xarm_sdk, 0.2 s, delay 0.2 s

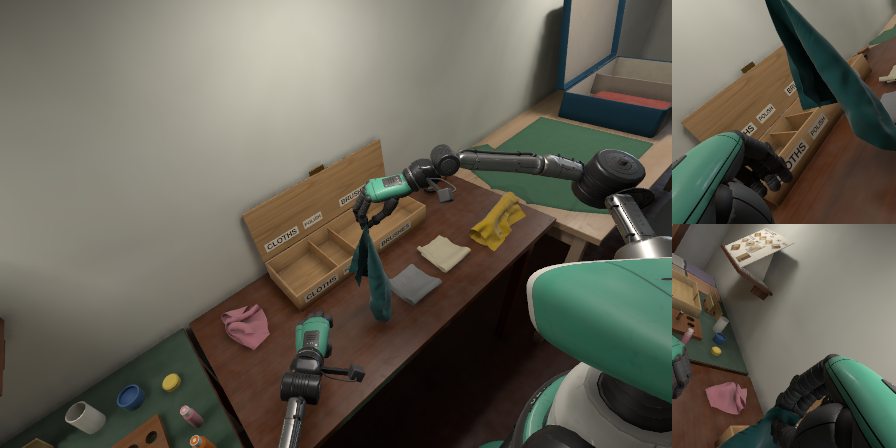R 575 -50 1154, 25 35 -90, 51 75 43, 0, tips 16 45 122, 21 57 125, 5 56 124, -12 53 122, -27 55 109. L 532 149 943, 30 -31 -90, -70 57 -43, 40, tips 15 -20 124, 21 -74 126, 4 -74 125, -12 -75 122, -28 -76 109. Base. Camera 97 329 1692, 65 -40 -65, -62 -77 -15
right.set_servo_cartesian([575.3, -50.4, 1154.2, 154.6, 0.5, 145.4])
right.set_gripper_position(0)
right.move_thumb(15.6, 45.3, 121.6)
right.move_index(21.4, 57.0, 124.8)
right.move_middle(4.6, 55.7, 123.9)
right.move_ring(-12.3, 53.2, 121.9)
right.move_little(-27.2, 54.8, 109.0)
left.set_servo_cartesian([532.0, 149.2, 943.4, -154.4, -2.6, -130.5])
left.set_gripper_position(351)
left.move_thumb(14.6, -19.6, 124.4)
left.move_index(20.9, -74.3, 125.5)
left.move_middle(3.9, -74.2, 125.4)
left.move_ring(-12.4, -74.9, 121.7)
left.move_little(-27.8, -76.5, 109.5)
base.move(0.0, 0.0, 0.0)

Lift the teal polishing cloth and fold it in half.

right.set_servo_cartesian([575.3, -50.4, 1154.3, 154.6, 0.5, 145.4])
right.move_thumb(17.2, 56.8, 116.3)
right.move_index(20.5, 47.6, 120.7)
right.move_middle(4.7, 52.7, 122.5)
right.move_ring(-12.4, 53.8, 121.9)
right.move_little(-27.1, 54.8, 109.0)
left.set_servo_cartesian([541.6, 139.6, 947.7, -162.5, -4.1, -123.9])
left.set_gripper_position(354)
left.move_thumb(14.7, -19.4, 124.4)
left.move_index(20.9, -74.6, 125.6)
left.move_middle(3.9, -73.5, 125.3)
left.move_little(-27.8, -76.6, 109.4)
base.move(0.1, 0.1, 0.0)
